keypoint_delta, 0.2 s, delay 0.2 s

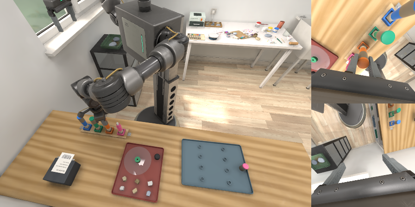R -467 294 784, -6 100 7, -23 5 -97, 110. L -318 709 442, 0 100 0, -32 0 95, 29. Base. Camera 1646, -1 78 63, 100 2 0

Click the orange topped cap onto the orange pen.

R500500500 L500512500509500473491499528 B500500500
